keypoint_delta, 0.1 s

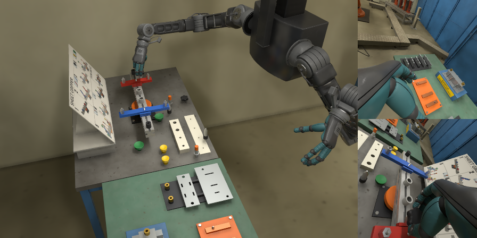R -236 995 1562, -16 99 4, -21 1 -98, 33, tips 15 24 124, 24 71 125, 7 71 125, -10 43 56. L 384 799 784, -77 62 15, -1 -24 97, 96, tips 15 12 123, 21 -106 124, 4 -106 125, -13 -107 122. Base. Camera 1202, -2 65 76, 100 3 0

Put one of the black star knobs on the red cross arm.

R473504517492500480508500508t502526492i498485496m499488496r500500500 L500500500 B500500500
